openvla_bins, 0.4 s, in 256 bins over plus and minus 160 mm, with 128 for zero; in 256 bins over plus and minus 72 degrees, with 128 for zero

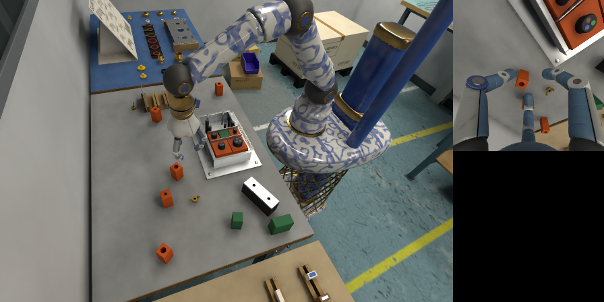R -129 -9 765, -7 63 78, 65 62 -44, 52, tips 0 -34 147, 30 17 146, -29 17 146. Base. Camera 705, 7 -64 -77

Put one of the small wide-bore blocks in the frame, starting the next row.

107 157 128 127 122 121 94 128 128 128 128 128 128 128 128 128 128 128 128
